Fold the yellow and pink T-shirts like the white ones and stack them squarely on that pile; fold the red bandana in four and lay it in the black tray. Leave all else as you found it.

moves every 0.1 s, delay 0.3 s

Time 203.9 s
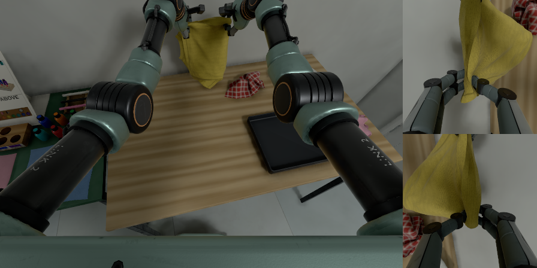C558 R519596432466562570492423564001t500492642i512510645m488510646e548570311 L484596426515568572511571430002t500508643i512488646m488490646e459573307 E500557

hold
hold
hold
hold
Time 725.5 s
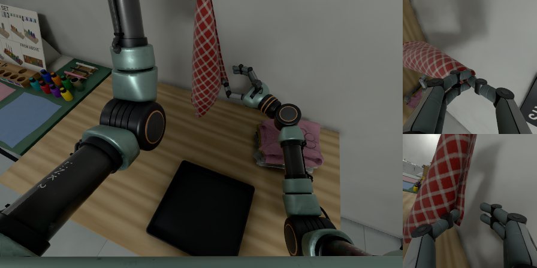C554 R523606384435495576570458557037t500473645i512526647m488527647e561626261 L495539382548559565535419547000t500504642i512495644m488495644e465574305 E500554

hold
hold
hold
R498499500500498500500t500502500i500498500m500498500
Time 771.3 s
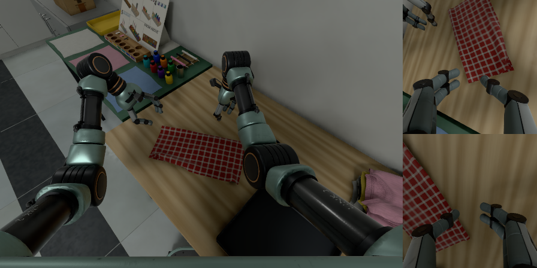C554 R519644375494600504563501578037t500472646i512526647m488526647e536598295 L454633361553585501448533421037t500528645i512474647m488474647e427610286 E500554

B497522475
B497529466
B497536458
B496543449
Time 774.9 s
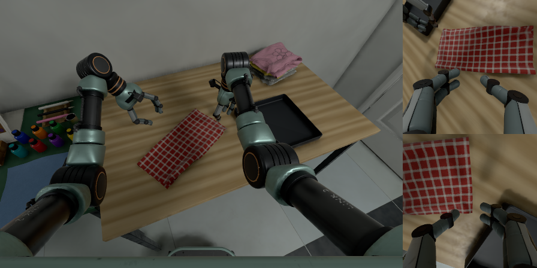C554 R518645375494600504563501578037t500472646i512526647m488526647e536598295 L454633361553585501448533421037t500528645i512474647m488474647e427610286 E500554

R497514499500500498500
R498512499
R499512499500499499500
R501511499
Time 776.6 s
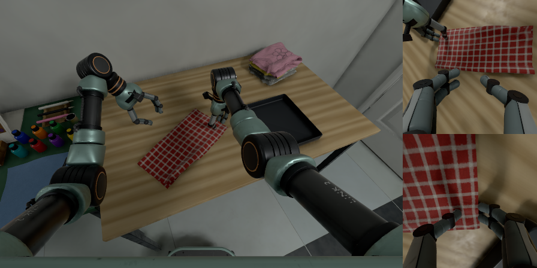C554 R515661375500600501562500578027t500478644i512522646m488521646e535592298 L454633361553585501448533421037t500528645i512474647m488474647e427610286 E500554

R499499496t500522490i500482493m500482493
R499499496t500512495i500488497m500488496
R499499497t500506499m500493499
R499498497t500503501i500495500m500495500
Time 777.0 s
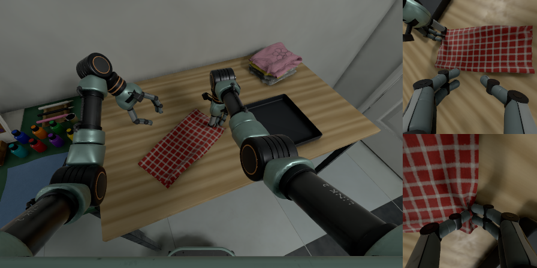C554 R514661375500600501562499578000t500496638i512507641m488507641e534594297 L454633361553585501448533421037t500528645i512474647m488474647e427610286 E500554

R499498497t500501501i500497500m500497500
R500499496t500498502i500500501m500499501
Rt500497503i500501502m500500502
Rt500495504i500502502m500501502
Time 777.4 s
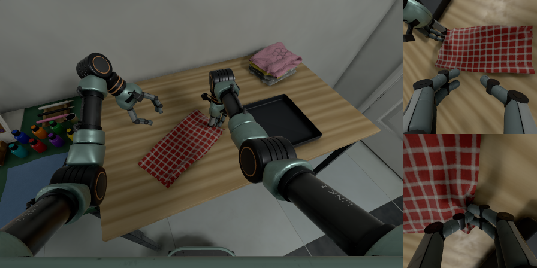C554 R513661374500600501562499578000t500498639i512505642m488504643e534595296 L453633361553585501448533421037t500528645i512474647m488474647e427610286 E500554

Rm500502501
Ri500501501m500501501
Rt500497502i500501501
Rt500489503i500508502m500508502
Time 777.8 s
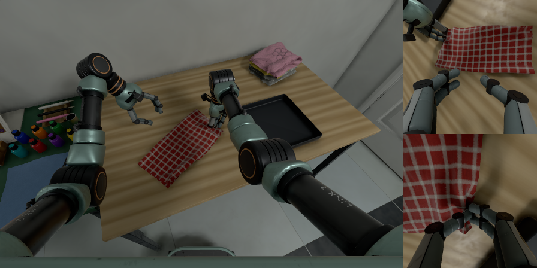C554 R513661373500600501562499578000t500495642i512506645m488505645e533595296 L453633361553585501448533421037t500528645i512474647m488474647e427610286 E500554

Rt500488503i500507501m500508501
R501499498t500488503
R501500497t500491502
hold
hold
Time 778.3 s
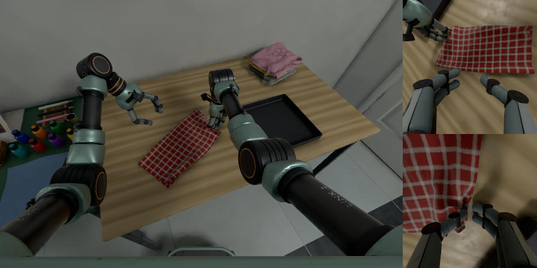C554 R513660374500600501562499578010t500486645i512513646m488512647e533595296 L453633361553585501448533421037t500528645i512474647m488474647e427610286 E500554

hold
R500497498498500500500t500498500
R500494498497500501500i500501500m500501500
R501490499497500501500t500501500
R502489498497500501500t500501500i500503500m500503500
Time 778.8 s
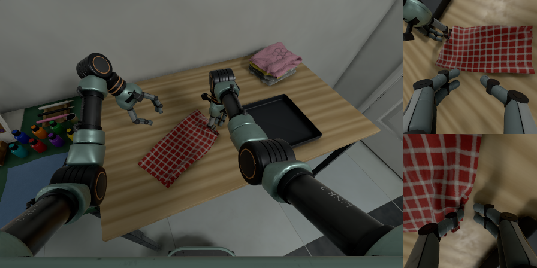C554 R513660374500600501562499578016t500481646i512514646m488514647e533596296 L453633361553585501448533421037t500528645i512474647m488474647e427610286 E500554

R501486499498500500500
R501486499498500500500t500498499i500505500m500505500
R501484499t500496499i500506500m500505500
R502483499t500497500i500504500
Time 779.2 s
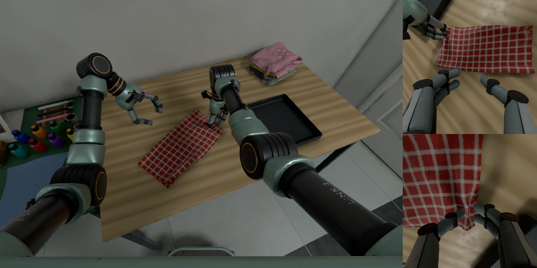C554 R513658373499600497562503578018t500480646i512515646m488515647e534592298 L454633361553585501448533421037t500528645i512474647m488474647e427610286 E500554

R502481499501500501500t500492500i500509500m500509500
R502482500i500507500
R502488499
Rm500502500
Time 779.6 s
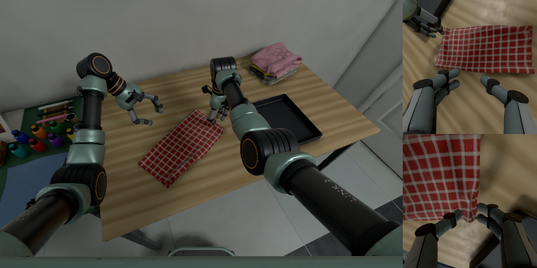C554 R513651374499600495562505578026t500478645i512521646m488521647e534591299 L454633361553585501448533421037t500528645i512474647m488474647e427610286 E500554

hold
hold
R500507498
R499515496501500500500t500501500i500499500m500499500
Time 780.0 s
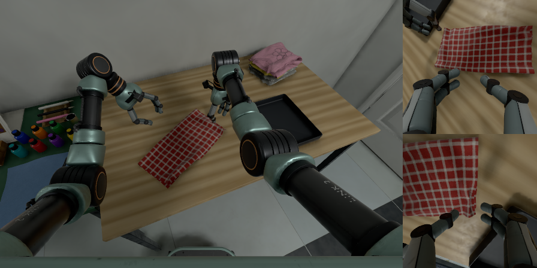C554 R514647374498600495562505578040t500471645i512528647m488528647e534591299 L453633361553585501448533421037t500528645i512474647m488474647e427610286 E500554

R500519496
R500517496
R500514497
R500512498501500500500
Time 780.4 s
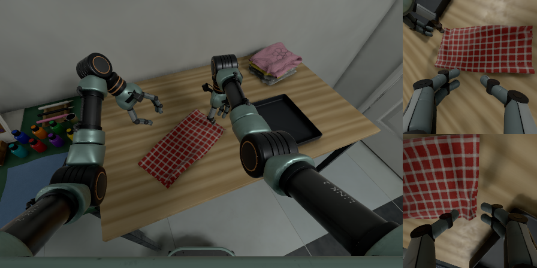C554 R513651373498600496562504578039t500471645i512527647m488528647e534592298 L453633361553585501448533421037t500528645i512474647m488474647e427610286 E500554

R501510499
R501509498
R501506498
R501504498501500500500
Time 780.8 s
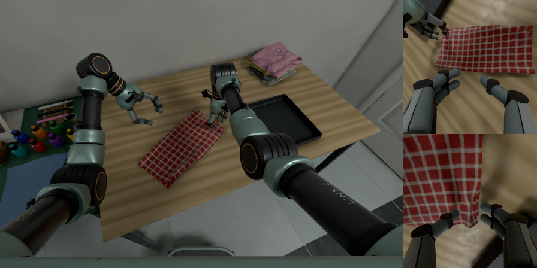C554 R513657373499600497562504578038t500472645i512527647m488527647e534593298 L453633361553585501448533421037t500528645i512474647m488474647e427610286 E500554

hold
R500499498
hold
hold
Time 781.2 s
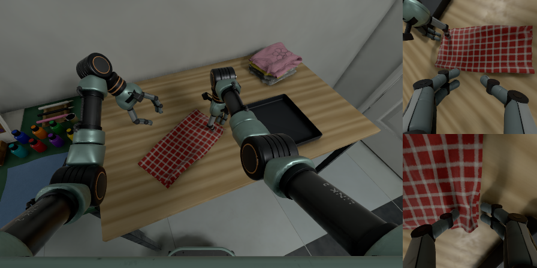C554 R513660373499600497562503578038t500472645i512527647m488527647e534593298 L453633361553585501448533421037t500528645i512474647m488474647e427610286 E500554

Rm500499500
Rt500504499i500497499m500496499
Rt500503500i500497500m500497500
R500499498t500504499i500496499m500496499
R500499497t500510497i500492498m500492498
R500499497t500501500i500499500m500499500
R500498497t500507499i500495499m500495499
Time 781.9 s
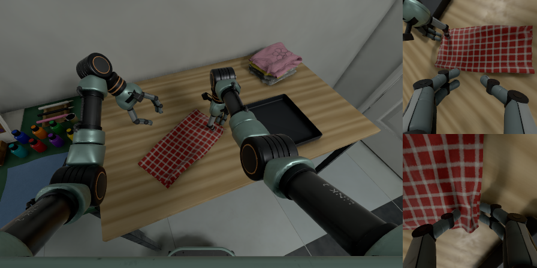C554 R513660373499600497562503578033t500475645i512525646m488524646e534593297 L453633361553585501448533421037t500528645i512474647m488474647e427610286 E500554

R500498497t500499502i500500501m500500501
R500499497t500502500i500498500m500498500
R500499497t500510497i500492498m500491498
R500499497t500501500i500500501m500500501
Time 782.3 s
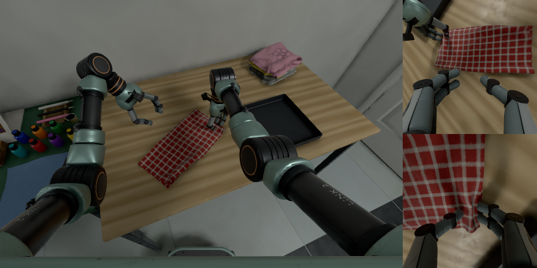C554 R513660373499600497562503578022t500481644i512520645m488519645e534594297 L453633361553585501448533421037t500528645i512474647m488474647e427610286 E500554

Rt500507498i500495499m500495499
R500499498t500494503i500503502m500504502
Rt500495502
Rm500503501
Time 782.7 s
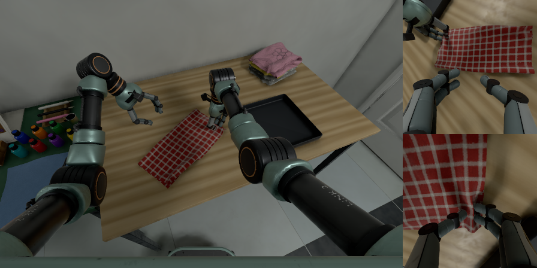C554 R512660372499600497562503578014t500485643i512517645m488516646e534595296 L453633361553585501448533421037t500528645i512474647m488474647e427610286 E500554

hold
hold
R501498499499500501500
R502498499498500502500
R502499499498500502500
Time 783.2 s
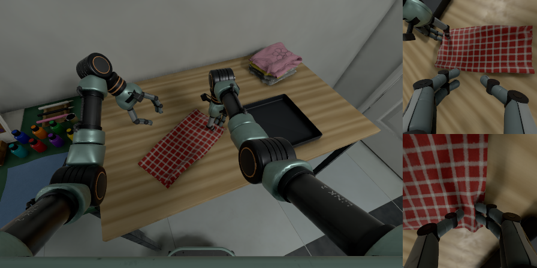C554 R512660372499600497562503578020t500481645i512518647m488518647e533595296 L453633361553585501448533421037t500528645i512474647m488474647e427610286 E500554

Ri500499500
R500499498t500504499i500497499m500497499
R499499497t500503500i500497500m500497500
Rt500506498i500495499m500495499
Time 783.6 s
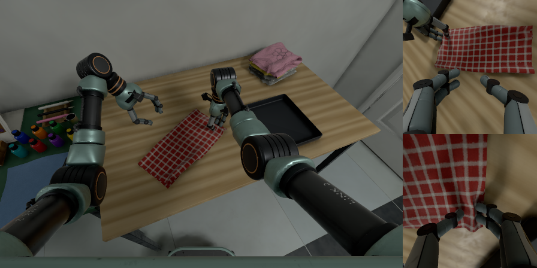C554 R512660372497600495562506578021t500481645i512518647m488518647e534593298 L453633361553585501448533421037t500528645i512474647m488474647e427610286 E500554

R499499496t500502501i500498501m500498501
R499499496t500506499i500496499m500496499
R499499496t500514494i500489496m500489496
Rt500499500i500499500m500500501
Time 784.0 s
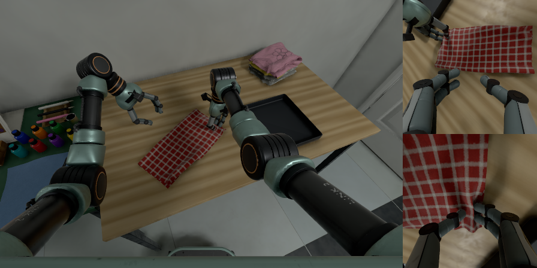C554 R512660372497600495562506578012t500485644i512515646m488515646e534593298 L454633361553585501448533421037t500528645i512474647m488474647e427610286 E500554

R500499497t500495502m500503501
Rt500492504i500505502m500505502
hold
hold
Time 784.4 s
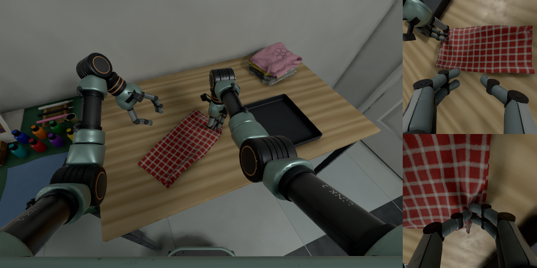C554 R511660371497600495562506578002t500491643i512510645m488510645e534594297 L453633361553585501448533421037t500528645i512474647m488474647e427610286 E500554

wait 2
R501497499499500501500t500499500i500502500m500502500
R501496499498500501500t500496500i500504500m500504500
R501496499
R501497499499500500500t500496500i500504500m500504500
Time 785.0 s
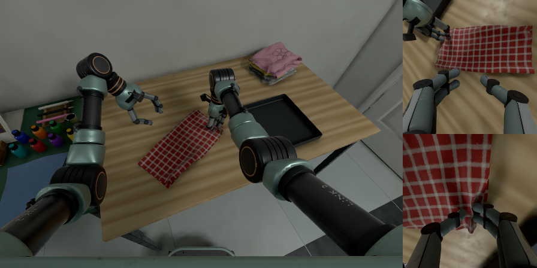C554 R511660371497600495562506578011t500485646i512513646m488513646e534594297 L453633361553585501448533421037t500528645i512474647m488474647e427610286 E500554

R501497499t500496500i500504500m500504500
R501497500t500496500i500504500m500504500
R500497500501500499500t500495499i500506500m500506500
R501497501t500497499i500504500m500504500
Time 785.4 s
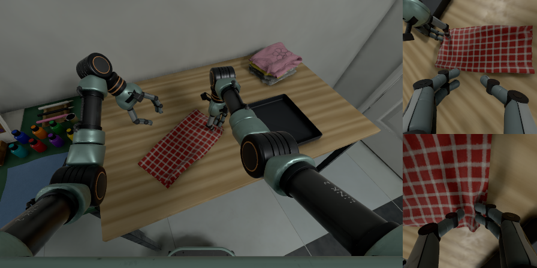C554 R511659371496600493562508578019t500481646i512517646m488517646e534592298 L453633361553585501448533421037t500528645i512474647m488474647e427610286 E500554

R500498501t500494500i500506500m500506500
R501498501501500500500
Rt500492500i500507500m500507500
R500499498501500499500t500496500i500504500m500504500
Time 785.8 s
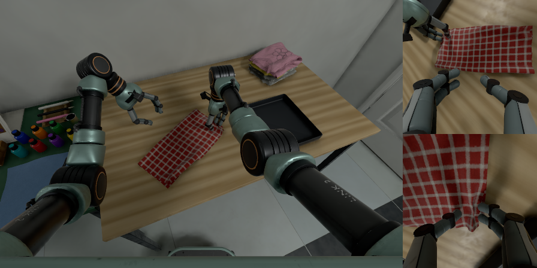C554 R511659372497600493562507578030t500476645i512523646m488523646e534591299 L454633361553585501448533421037t500528645i512474647m488474647e427610286 E500554

Rt500493500i500508500m500508500
R500500499t500496500i500504500m500504500
R501500499501500500500t500495500i500505500m500505500
R501500499i500503500m500503500
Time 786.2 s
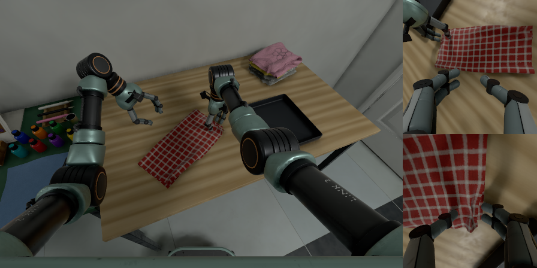C554 R511658373497600494562506578042t500469645i512529646m488529646e534590299 L453633361553585501448533421037t500528645i512474647m488474647e427610286 E500554

R501501498
R501501498
R501502498
hold
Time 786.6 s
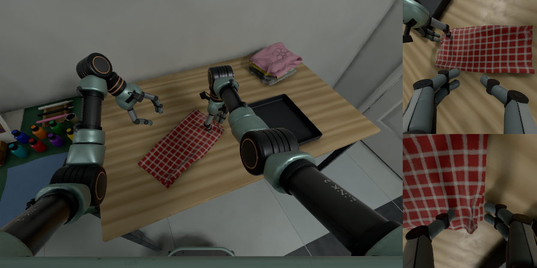C554 R511659373498600495562505578053t500464645i512534646m488534646e534590299 L453633361553585501448533421037t500528645i512474647m488474647e427610286 E500554

R501500498501500500500
hold
hold
Rt500501500
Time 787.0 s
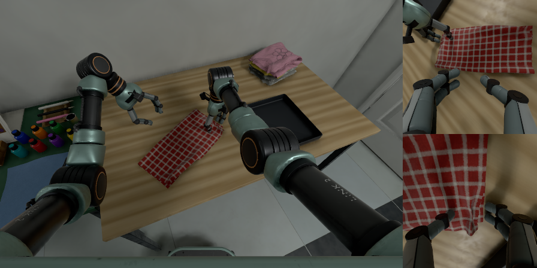C554 R511660373498600495562505578054t500464645i512535646m488535646e534590299 L453633361553585501448533421037t500528645i512474647m488474647e427610286 E500554

R500500497t500505500i500496500m500496500
Rt500513498i500490499m500490499
R499500496t500517496i500486498m500487498
R499499496t500522493i500482496m500482496
R499498496t500512497i500488498m500488498
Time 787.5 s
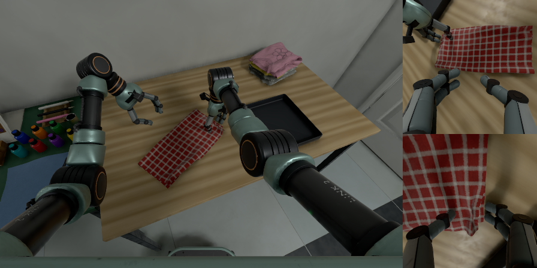C554 R511660373498600496562504578050t500467645i512534646m488533646e534591299 L453633361553585501448533421037t500528645i512474647m488474647e427610286 E500554

R500498496t500501501i500496500m500496500
R499499496t500486505i500508503m500509503
Rt500487505i500509503
R499498497t500491503
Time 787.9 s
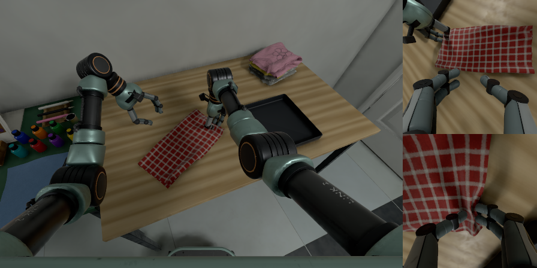C554 R510660372498600496562504578013t500487640i512517643m488516644e533592298 L454633361553585501448533421037t500528645i512474647m488474647e427610286 E500554

hold
R500499497m500503501
hold
hold
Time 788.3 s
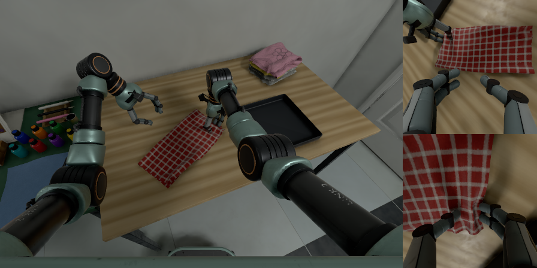C554 R510660371498600496562504578034t500474645i512525646m488525646e533593297 L454633361553585501448533421037t500528645i512474647m488474647e427610286 E500554

hold
Rt500503500i500498500m500499500
R502500499t500507498i500495499m500495499
R502500500501500499500t500514495i500489497m500489497
R502500500502500498500t500519493i500485495m500484495
R501499499t500512496i500490497m500489497
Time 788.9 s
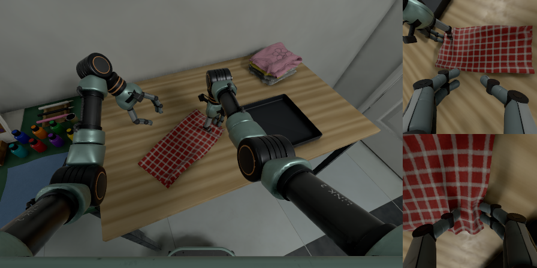C554 R510660371498600496562504578033t500475645i512525646m488525647e533593297 L454633361553585501448533421037t500528645i512474647m488474647e427610286 E500554

Rt500490505i500507503m500506503
Rt500485506
Rt500489504i500507503m500508503
hold
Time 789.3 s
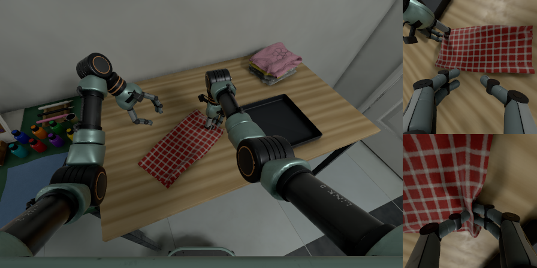C554 R510661372500600498562502578003t500492640i512512643m488512643e532594296 L454633361553585501448533421037t500528645i512474647m488474647e427610286 E500554

R500499498m500501500
R500499497t500505499i500497499m500497499
R500499496t500510497i500493498m500493498
R500499497t500514495i500490497m500490497
R500499498t500510497
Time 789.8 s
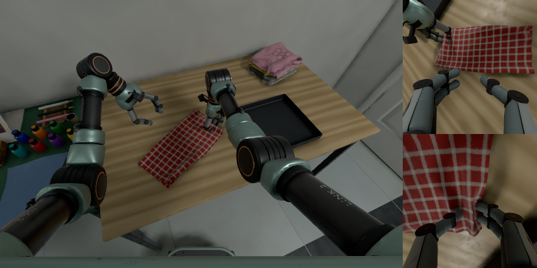C554 R510660372500600498562502578025t500478645i512520646m488520646e532594296 L453633361553585501448533421037t500528645i512474647m488474647e427610286 E500554

Rt500503500i500496500m500496500
Rt500498502i500500501m500500501
Rt500496502
Rt500497502i500501501m500501501
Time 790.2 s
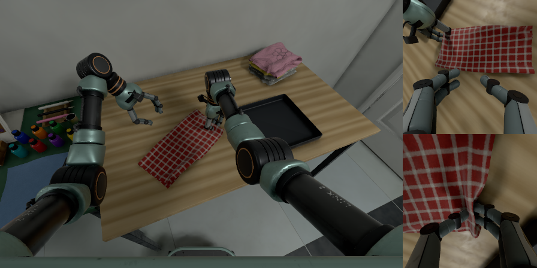C554 R510661371500600498562502578006t500490642i512513644m488513644e532595296 L454633361553585501448533421037t500528645i512474647m488474647e427610286 E500554

Rt500497501i500502501m500501501
Rt500498501m500502501
Rt500498501
Rm500501501
hold
Ri500501501
Rt500502500i500499500m500499500
Rt500505498i500496499m500496499
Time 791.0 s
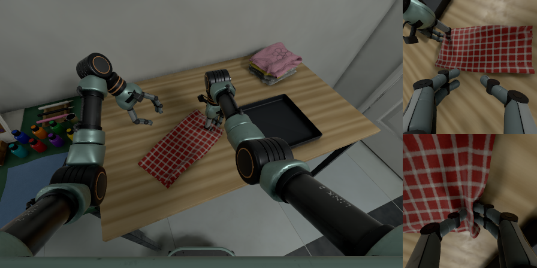C554 R510661371500600498562502578010t500486645i512513646m488513646e532594296 L453633361553585501448533421037t500528645i512474647m488474647e427610286 E500554

Rt500507497i500495498m500495498
Rt500505498i500496499m500496499
Rt500506498i500495499m500495498
Rt500508497i500493498m500493498
R500498497t500514493i500489495m500488495
Rt500515492i500487494m500487494
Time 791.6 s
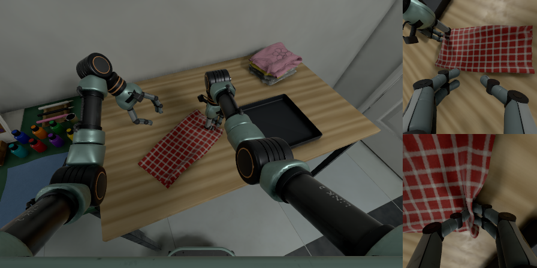C554 R510661371500600498562502578000t500492643i512509645m488509645e532594296 L454633361553585501448533421037t500528645i512474647m488474647e427610286 E500554

Rt500519490i500484493m500485493
R501499499t500519489m500484492
Rt500519489i500484492
Rt500519489i500483492m500484492
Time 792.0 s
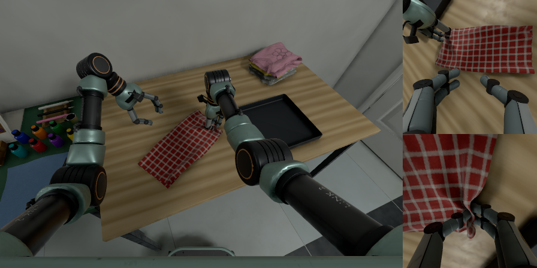C554 R509661371500600498562502578000t500493642i512508645m488507645e531595295 L454633361553585501448533421037t500528645i512474647m488474647e427610286 E500554

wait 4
R502498498500499506500 L513502503498498502500i500499500m500499500
R502499499499499512500 L525505507497497503500t500501500
R503500499501499514500 L533506509496497505500
R503499498504499513500 L531507508496498506500i500499500m500499500
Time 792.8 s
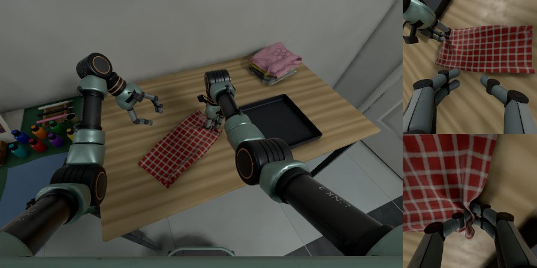C554 R509661371499600498562502578000t500494642i512507645m488507644e532595296 L454633362552585501448533421037t500528645i512474647m488474647e427610286 E500554

R502499497506498511500 L528506508497499506500
R501499497507499510500 L525505507498500506500t500501500
R501499498507499510500 L523504507498501506500
R501500498507499510500 L522505506498501506500
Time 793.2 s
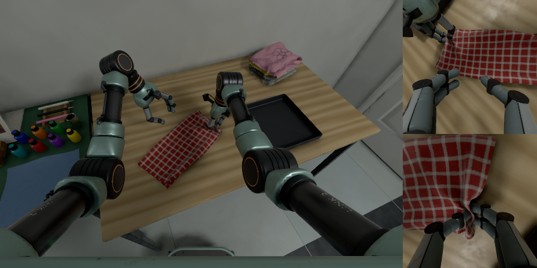C555 R509660371481598500559511580000t500494642i512507645m488507644e536600293 L465636365547588497449524417039t500528645i512473647m488473647e437607290 E500554

R502500498508499509500 L521505506498502506500
R501500498508500508500 L520504506499502506500i500499500m500499500
R501500498508500508500 L518503505499502506500
R501500499508500508500 L516503504500502505500
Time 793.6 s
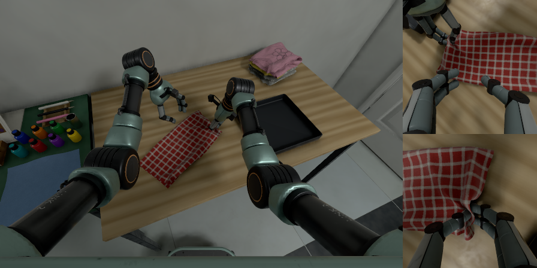C554 R510660371467594510556511582000t500494642i512507645m488507644e539608287 L475639369539592493446517417040t500529645i512472647m488472647e447602294 E500554

R501501499508500508500 L514503504500503505500
R500500499508500508500 L513502504500503505500t500501500
R501500498508499508500 L511502503500502504500
R501500499509499508500 L510501502500502504500
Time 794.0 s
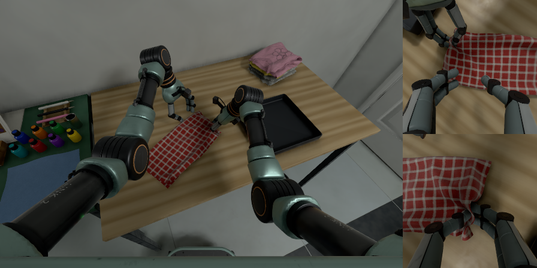C554 R510660371457588520555508583000t500494642i512507645m488506644e542615280 L482641371531595491443511419040t500529645i512472647m488472647e453596298 E500554

R501500499509500508500 L508501501500502503500
R501500499509500508500 L506500501501502503500
R501499499508500507500 L504500500501501502500
R501498500509500507500 L503499500
